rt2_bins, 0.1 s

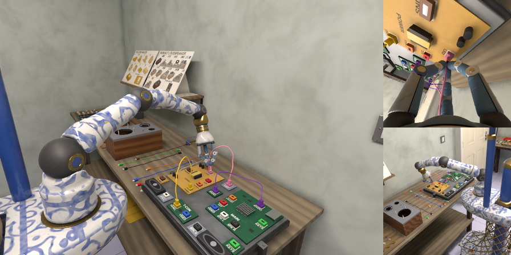R 639 37 98, -10 -47 -88, 99 -7 -7, 1, tips 0 -10 147, 7 5 147, -7 4 146. Base. Camera 17 -637 588, 57 75 -33, 80 -60 2

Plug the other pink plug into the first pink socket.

0 128 126 128 137 127 129 255 128 128 128 128 128 128 128 128 128 128 128 128
